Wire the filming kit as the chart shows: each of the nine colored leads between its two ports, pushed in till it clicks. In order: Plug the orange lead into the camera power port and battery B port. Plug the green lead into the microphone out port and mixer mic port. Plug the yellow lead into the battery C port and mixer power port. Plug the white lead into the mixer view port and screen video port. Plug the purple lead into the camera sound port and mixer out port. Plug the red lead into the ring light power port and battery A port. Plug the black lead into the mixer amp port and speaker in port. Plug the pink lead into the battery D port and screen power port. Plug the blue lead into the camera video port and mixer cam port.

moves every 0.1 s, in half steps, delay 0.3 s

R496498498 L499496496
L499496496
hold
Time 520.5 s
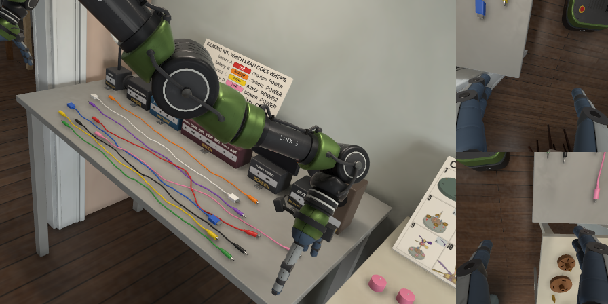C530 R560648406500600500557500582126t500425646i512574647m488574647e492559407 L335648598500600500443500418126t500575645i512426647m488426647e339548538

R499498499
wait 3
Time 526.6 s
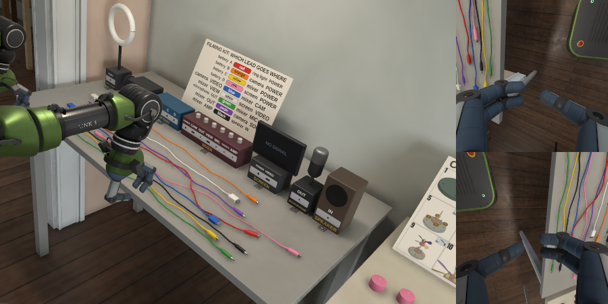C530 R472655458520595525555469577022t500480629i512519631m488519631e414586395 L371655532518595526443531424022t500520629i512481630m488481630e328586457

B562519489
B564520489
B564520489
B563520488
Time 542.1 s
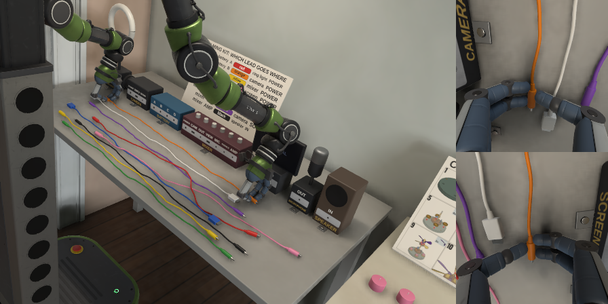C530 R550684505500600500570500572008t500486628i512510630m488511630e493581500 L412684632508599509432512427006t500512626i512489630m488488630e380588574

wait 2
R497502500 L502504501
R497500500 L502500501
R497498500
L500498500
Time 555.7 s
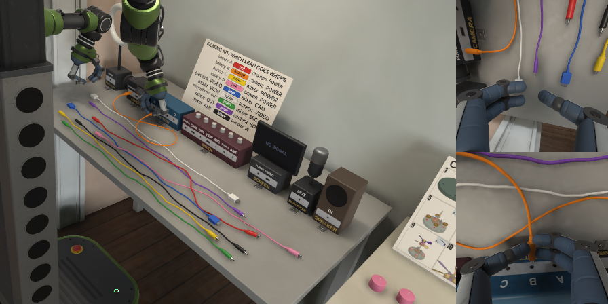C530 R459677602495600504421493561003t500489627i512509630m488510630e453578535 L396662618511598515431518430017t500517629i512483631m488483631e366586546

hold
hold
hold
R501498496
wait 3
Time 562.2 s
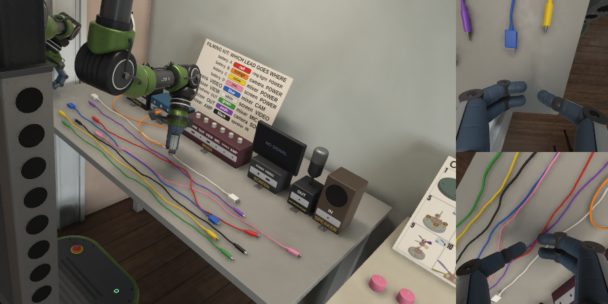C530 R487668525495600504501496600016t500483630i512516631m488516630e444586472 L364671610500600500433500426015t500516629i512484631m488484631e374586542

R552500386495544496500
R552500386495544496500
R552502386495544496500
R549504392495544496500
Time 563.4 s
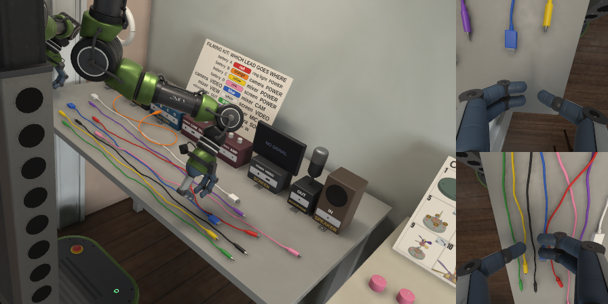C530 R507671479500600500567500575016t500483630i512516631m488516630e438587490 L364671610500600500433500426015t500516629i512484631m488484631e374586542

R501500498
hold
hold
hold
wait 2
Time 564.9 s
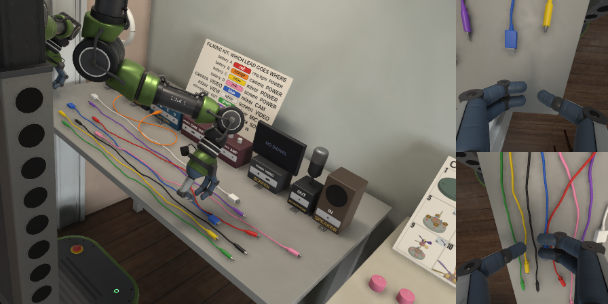C530 R508671479500600500567500575016t500483630i512516631m488516630e439587490 L364671610500600500433500426015t500516629i512484631m488484631e375586541

B488446499
B486442499
B486443500
B488449500
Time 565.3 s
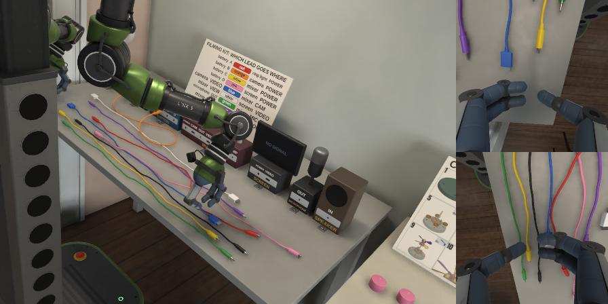C530 R519671463500600500567500574016t500483630i512516631m488516630e450587475 L375671594500600500433500426015t500516629i512484631m488484631e385586526

B491458500
B493470500
B496484500
hold
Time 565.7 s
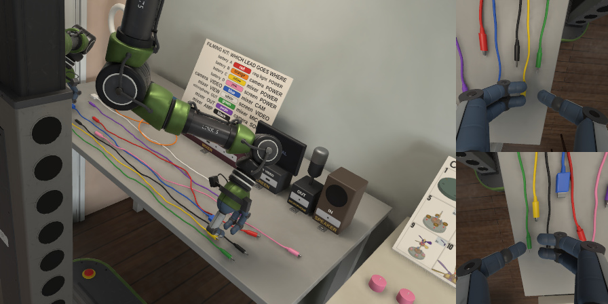C530 R532672444499600500567500574016t500483630i512516631m488516630e462587456 L388670575500600501432500426015t500516629i512484631m488484631e398586508

hold
L497502503
hold
hold
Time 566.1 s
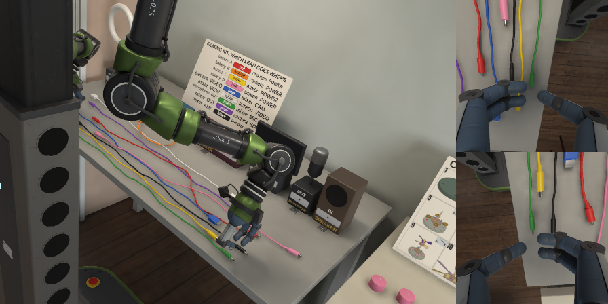C530 R534671441500600500567500574016t500483630i512516631m488516630e464587453 L390671572500600500433500426015t500516629i512484631m488484631e401586505

hold
hold
hold
hold
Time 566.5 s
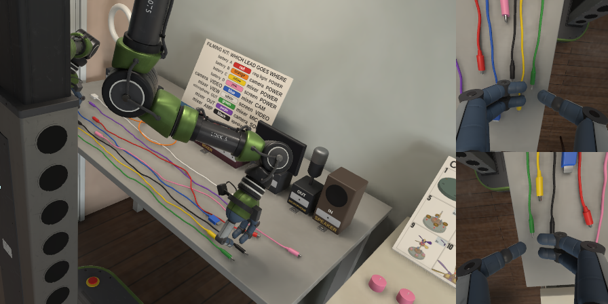C530 R534671441500600500567500574016t500483630i512516631m488516630e465587453 L390671573500600500432500426015t500516629i512484631m488484631e400586504

R499502502 L496504502
R500522500 L489526509
R501540498 L481546516498498499500
R501540498 L481544516
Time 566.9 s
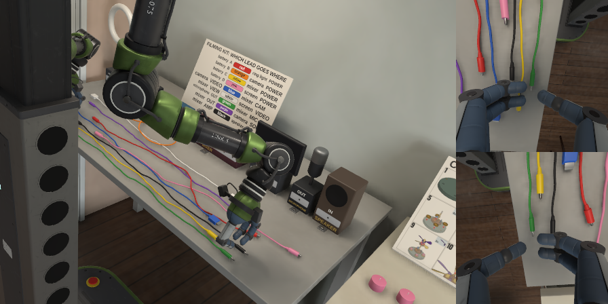C530 R534671441500600500567500574016t500483630i512516631m488516630e465587453 L390671572500600500432500426015t500516629i512484631m488484631e401586504

R500528500 L487528512
L493512505
hold
hold
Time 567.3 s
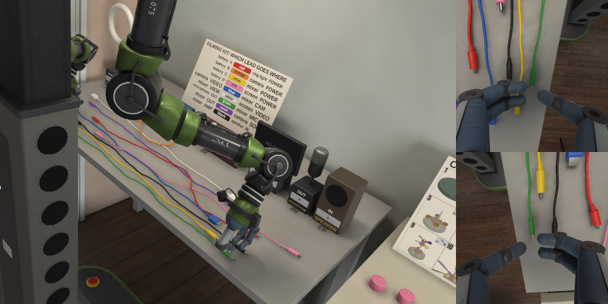C530 R534677441500600500567500574016t500483630i512516631m488516630e467587453 L388677575501600499433500426015t500516629i512484631m488484631e402587509

hold
L500500500
hold
R495504503 L503502497
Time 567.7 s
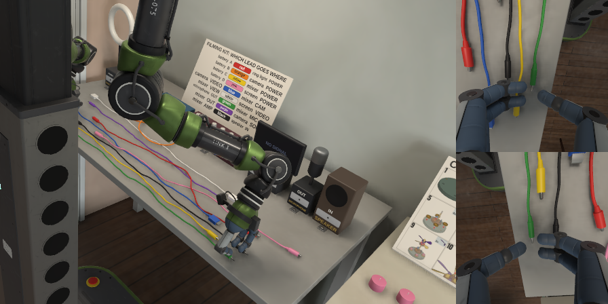C530 R534678441500600500567500574016t500483630i512516631m488516630e467587453 L387678575501600500433500426015t500516629i512484631m488484631e402587510

R488508508 L505504491
R480516514 L510508482
R477526518501502498500 L515512476
R480530514 L516518474
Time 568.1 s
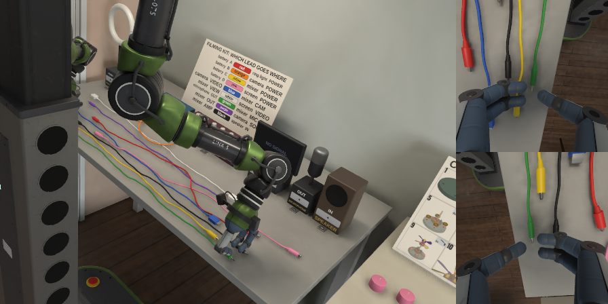C530 R533679442500600500567500574016t500483630i512516631m488516630e467587453 L388679574500600500433500426015t500516629i512484631m488484631e402587510

R487526510 L512522479
R495518503 L507524488
L502520494
L501512498
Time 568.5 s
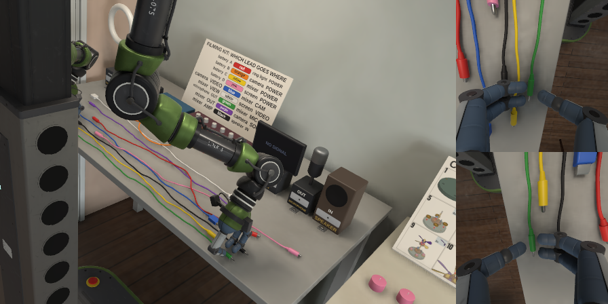C530 R530683444500600500567500574016t500483630i512516631m488516630e466587452 L390681571500600500433500426015t500516629i512484631m488484631e401587507

R498502499
R498502499 L500502500
hold
Rt500505500i500495500m500495500 Lt500495500i500505500m500505500
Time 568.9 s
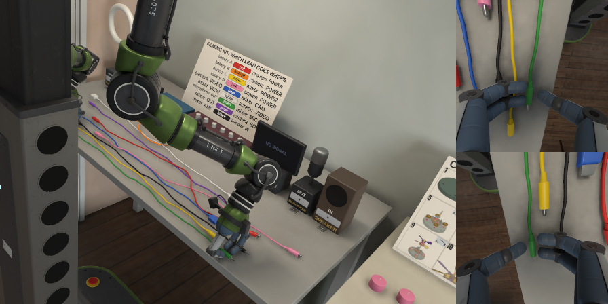C530 R530684444500600500567499574015t500483630i512516631m488515630e466587452 L391684570500600500433500426015t500516629i512484631m488484631e401587508

L498502499
R500502500t500505500i500495500m500495500 Lt500495500i500505500m500505500
Rt500505500i500495500m500495500 Lt500495500i500505500m500506500
Rt500500501i500495500m500500501 Lt500495500i500505500
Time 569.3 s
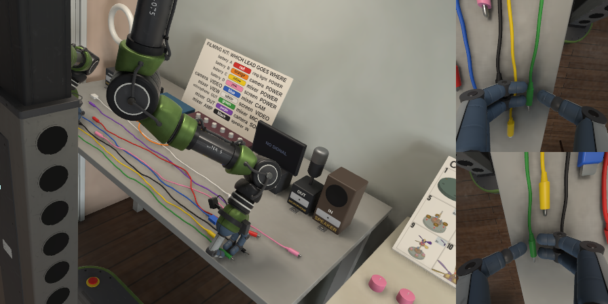C530 R530684444500600500567500574009t500487629i512513631m488512630e466587452 L391684570501600500433500426009t500513629i512487631m488487631e401587508

Rt500503498i500498498m500498498 Lt500497498i500503498m500503498
Rt500509493i500493495m500493495 Lt500490493i500509495m500509495
Rt500515488i500489492m500488492 Lt500489493
Rt500515489i500488493 Lt500491495i500508496m500508496
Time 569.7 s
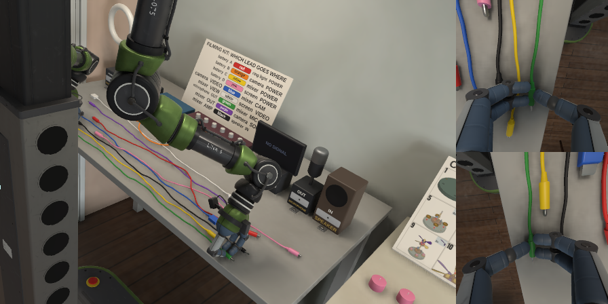C530 R530684444500600500567500574004t500489629i512510631m488510630e466587452 L391684570501600500433500426003t500510630i512490631m488490631e401587508

Rt500509495i500491495m500491496 Lm500508496
Rt500507497 Lt500491495i500509496
Rm500491495 Lt500491494i500509495m500509495
L500500500
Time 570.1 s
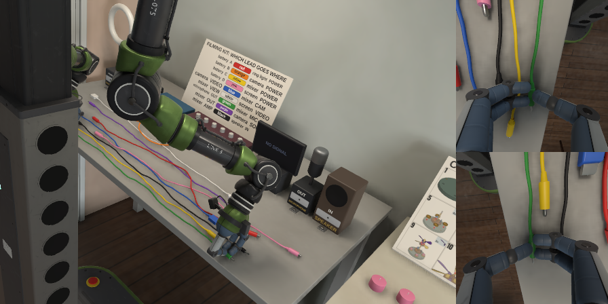C530 R530684444500600500567500574000t500492626i512510630m488510630e467587452 L391684570501600500433500426001t500509628i512490631m488490631e401587508

R498496499 L500496500
R498490499 L500490500t500493496i500508496m500508496
R498482499t500508496i500490493m500490494 L498484499t500495498i500506497m500506497
R498478499 L498478499t500497499i500505498m500505498
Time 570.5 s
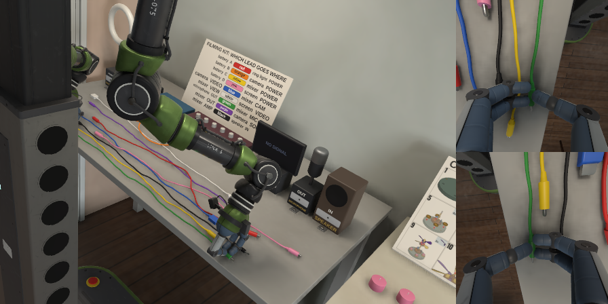C530 R530684444500600500567500574001t500492626i512510630m488509630e466587452 L391684570501600500433500426001t500508628i512490631m488491631e401587508

R500476500 L500476497
R500480500 L498480499t500495498i500506497m500506497
R500486500 L498488499
Rt500509496i500489493m500489494 L500494500t500494497i500506496m500506496
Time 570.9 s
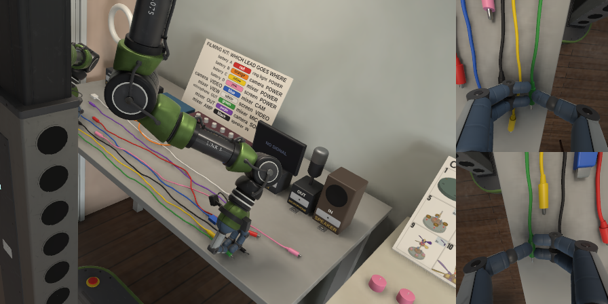C530 R530680444500600500567499574001t500492627i512509630m488509630e465587452 L391680570500600500433500426001t500509628i512490632m488491631e401586507

Rt500509495m500489493
Rt500510495i500488492 Lt500493496i500507495m500507495
Rm500488492
hold
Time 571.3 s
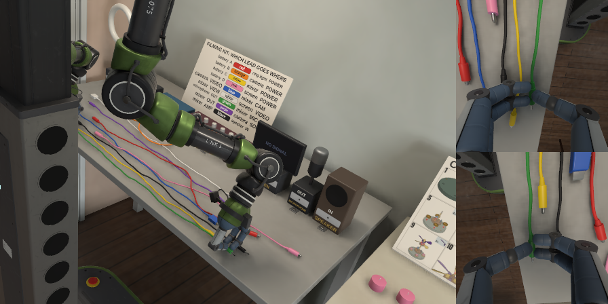C530 R530679444500600500567500574000t500492627i512509631m488509630e464587452 L391679570500600500433500426001t500508628i512490632m488491631e401586506

Rt500510494i500487491 Lt500492495i500508495m500508495
Rm500487491
Rt500511494 Lt500491494i500509494m500509494
hold
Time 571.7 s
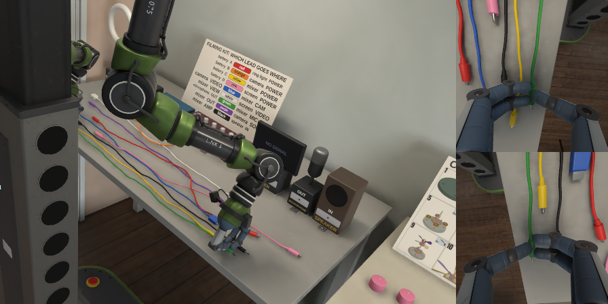C530 R530679444500600500567500574000t500492627i512509631m488509630e464587452 L391679570500600500433500426001t500508628i512490632m488491631e401586506

Ri500486490
Rm500486490 Lt500490493i500511493m500511493
Rt500512493
Ri500485489
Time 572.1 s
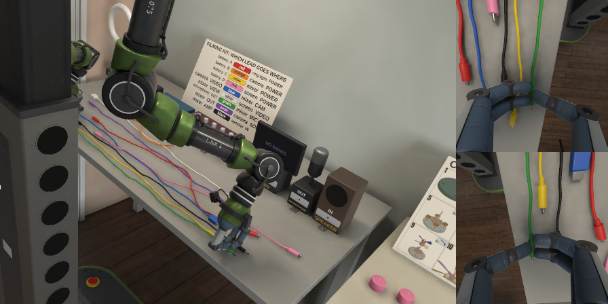C530 R530679444500600500567500574000t500492627i512509631m488509630e464587452 L391679570500600500433500426000t500508628i512490632m488490631e401586506

Lt500489493i500512493m500512493
R500498500 L500500500500502500500
R503494503500492500500 L507492504500508500500t500488492i500512492m500513492
R506486505500484500500 L519482508500516500500
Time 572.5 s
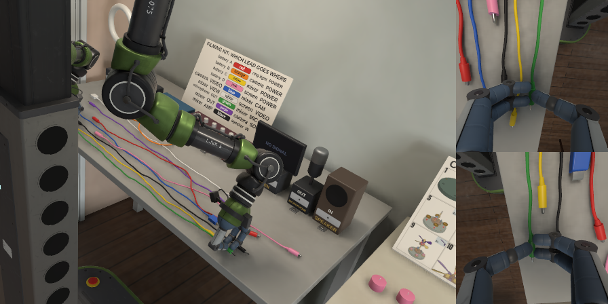C530 R530679444500600500567500574000t500492627i512509631m488509630e464587452 L391679570500600500433500426000t500508628i512490632m488490631e401586506

R512474513500476500500 L540460515501524498500t500487491i500513491m500514491
R517462520500470500500 L559442521501530498500
R521454525501468498500 L573428522503532497500
R522450526503466500500t500511494m500485489 L580426523501534496500t500486490i500514490m500515490
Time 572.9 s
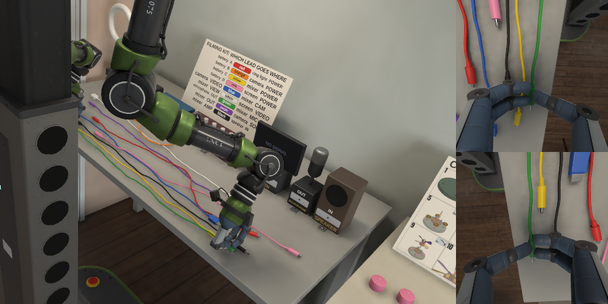C530 R532676446500600500560500580000t500492627i512509631m488509630e464587451 L395675572501600500426500432000t500508628i512490632m488490631e399586505

R524450528503466500500 L586430522506536492500
R527452530503466500500 L590436521510538488500
R528456532503466500500 L594442516513540485500
R530458533503466500500 L598450514513540485500
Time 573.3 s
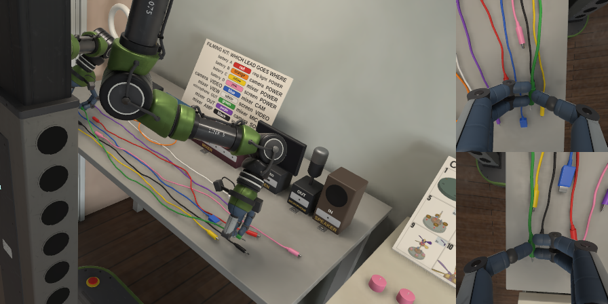C530 R535669450500600501546499589000t500492627i512509631m488509630e463586449 L407664576502600501416502446000t500508627i512490632m488490631e394586506

R531460534501468498500 L603460511512538486500
R534464537501468498500 L607470509509538486500
R537468539501468498500 L608478505507536488500
R538472542503466500500 L611484505505536491500
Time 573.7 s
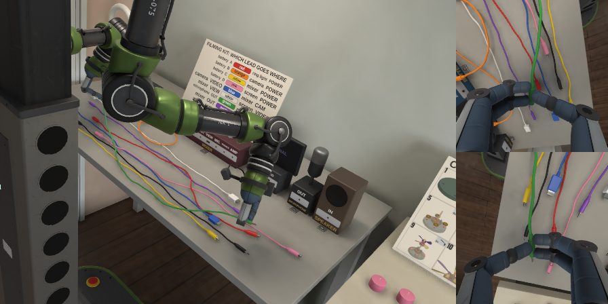C530 R540662456500600502527498596000t500492627i512509631m488509630e464587447 L424655579511599507406512468000t500508627i512490632m488490631e389586508

R539478543503466500500 L612490500504536493500
R539484543503466500500 L612492498502536494500
R541490545503466500500t500511495i500485488m500485488 L611492492502534494500
R541494545503466500500 L612492488501534496500
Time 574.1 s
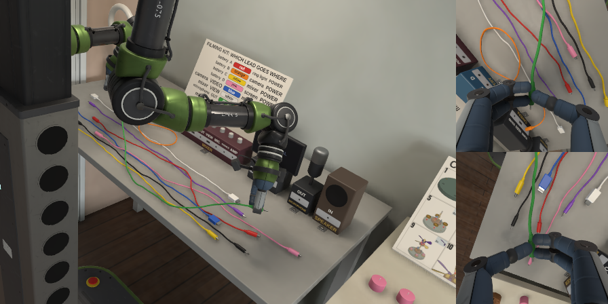C530 R547657463500600503508497600000t500492627i512509631m488509630e469587447 L443652580517598508402518489000t500508627i512490632m488490631e390587516

R539502543501466498500 L611492483501534498500
R539508543501466498500 L610492478501534498500
R538516542501468498500 L608490474501534498500
R536522541503468500500 L608490468500534500500t500485490i500515489m500516489
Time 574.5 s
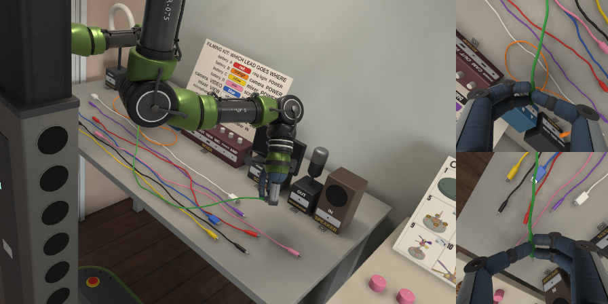C530 R554656470499600504488496599000t500492627i512509631m488509630e475588449 L462651578520598505402520509000t500508627i512490632m488490631e397589524

R535528540503466500500 L606492461499532502500
R532532537503466500500 L602498453499532504500
R533536536504466498500 L598510446498528509500
R531538534504468498500t500510496 L593522442498528512500
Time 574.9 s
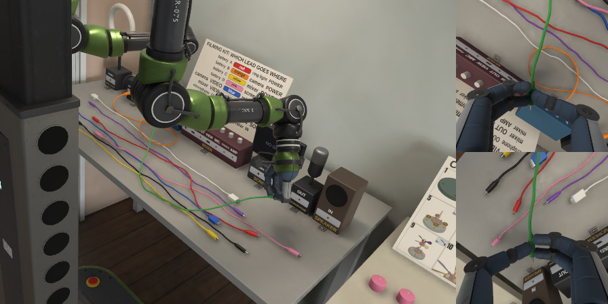C530 R560660478498600505469495595000t500492627i512509631m488509630e480589452 L481650573520598502406519528000t500508627i512490632m488490631e408588530

R533538533503466497500 L583538439498524514500
R533538533501466498500 L573552438498524514500
R533536533501466498500 L561566437499526510500
R534534531501466498500 L552572439500530503500
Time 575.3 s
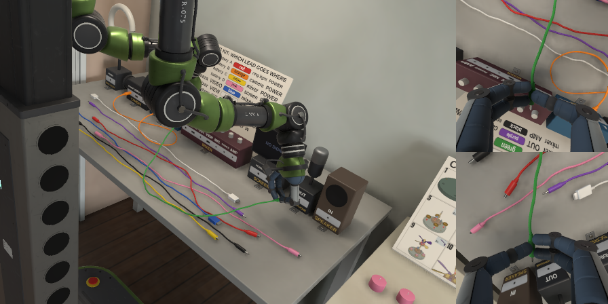C530 R566666484498600506451494587000t500492627i512509631m488509630e486589454 L497654564514599498411513543000t500508627i512490632m488490631e422586533

R531530529504468498500 L542572447501532498500
R528526526504468498500 L535566459500534497500
R523518522503470500500 L529558475500530497500
R519512518501474498500 L523548491500526497500
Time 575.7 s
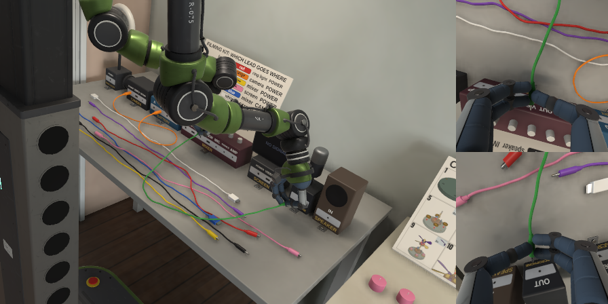C530 R573673490497600506433493574000t500492627i512509631m488509630e491588458 L508667553509600497420509559000t500507627i512490632m488490631e435582532

R514506514501482498500 L517534501500518497500
R508504509 L512520505
R505502507 L506510505
R503500505 L505502507
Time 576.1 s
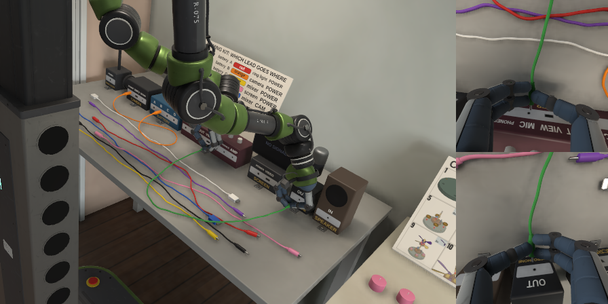C530 R576676493496600507423493563000t500492627i512509631m488509630e495588460 L512675551509599495429510570000t500507627i512490632m488490631e442579532

R502498504
R500498503
Rt500509497i500484487m500484487 L499500502
hold
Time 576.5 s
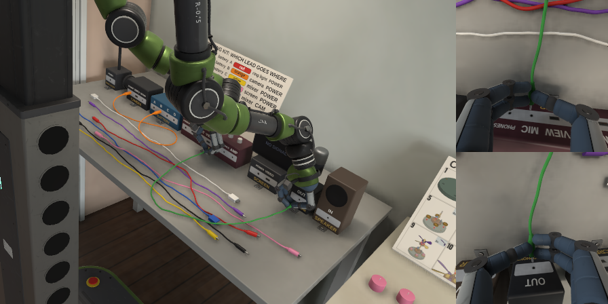C530 R577676494496600507423493563000t500492627i512509631m488509630e496588460 L513676552509599495430510571000t500507627i512490632m488490631e444578532

Lt500486491
hold
hold
hold
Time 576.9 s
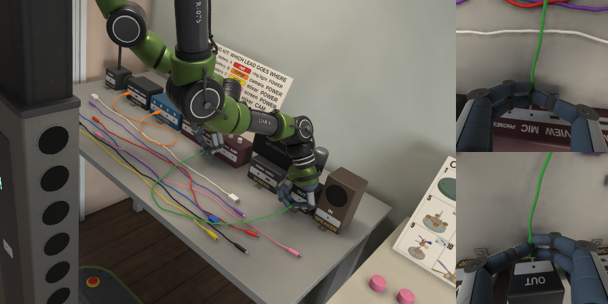C530 R577676494496600507423493563000t500491628i512509631m488509630e496587461 L513676552509599495430510571000t500507627i512490632m488490632e445578533

hold
R496496499 L496496499
hold
hold
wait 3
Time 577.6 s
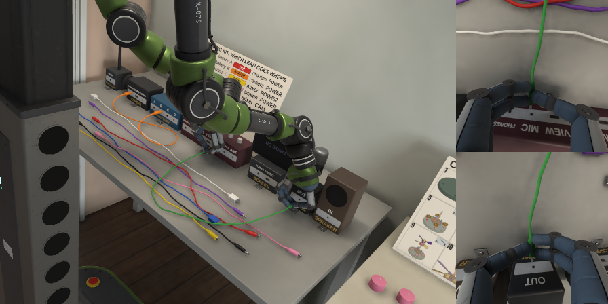C530 R577676494496600507423493563000t500491628i512509631m488509630e496588460 L513676552509599495430510571000t500508627i512490632m488490632e444578532

hold
R504498508500500497500 L500498506500496500500
R510498516 L504498511497494500500
R513498519 L507498514
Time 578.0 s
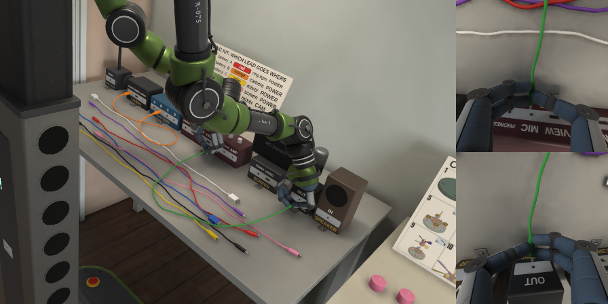C530 R577676494496600507423493563000t500491628i512509631m488509630e496588460 L513676552509599495430510571000t500508627i512490632m488490632e444578532

R510498516501500498500 L508498512
R508496512 L505498510
R505496510 L504498508
R507496511 L504496508
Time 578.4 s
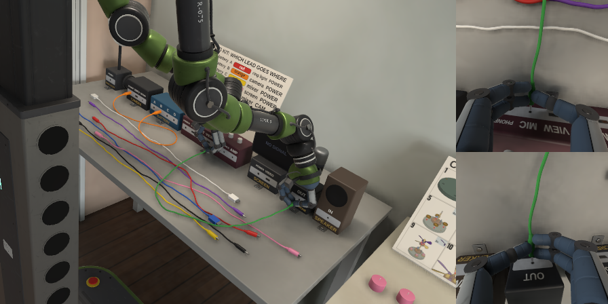C530 R579676497497600507423493563000t500491628i512509631m488509630e498587462 L515676554509599494428511569000t500508627i512490632m488490632e447577534

R507496511 L505496510
R508496509 L507496511
L508496512
R503496505
